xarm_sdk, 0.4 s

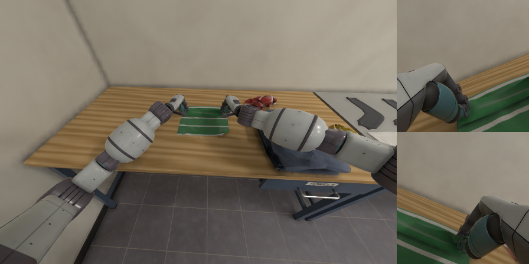R 918 -88 844, 48 27 -83, 86 2 50, 0, tips 19 48 153, 30 63 155, 6 60 154. L 910 148 841, 49 -25 -84, -87 -3 -50, 0, tips 22 -50 154, 32 -60 154, 6 -60 155. Base. Head 5 45. Camera 236 7 1326, 70 6 -71, 9 -100 0
right.set_servo_cartesian([918.2, -87.7, 844.2, 148.9, -12.9, 99.3])
right.set_gripper_position(0)
right.move_thumb(19.0, 47.7, 152.9)
right.move_index(29.7, 63.4, 154.8)
right.move_middle(6.2, 59.9, 153.8)
left.set_servo_cartesian([910.3, 147.6, 840.7, -149.3, -13.1, -96.0])
left.set_gripper_position(0)
left.move_thumb(22.1, -49.9, 154.0)
left.move_index(32.0, -59.8, 154.1)
left.move_middle(5.9, -59.7, 154.6)
base.move(0.0, 0.0, 0.0)
head.move(5.0, 45.0)

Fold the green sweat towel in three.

right.set_servo_cartesian([918.6, -88.0, 843.7, 149.0, -13.2, 99.2])
right.move_thumb(24.7, 76.9, 140.8)
right.move_index(28.3, 43.2, 145.5)
right.move_middle(7.0, 51.7, 149.5)
left.set_servo_cartesian([910.1, 148.0, 839.5, -149.4, -13.0, -95.9])
left.set_gripper_position(3)
left.move_thumb(25.3, -81.9, 140.2)
left.move_index(27.9, -41.2, 145.5)
left.move_middle(6.4, -50.8, 149.5)
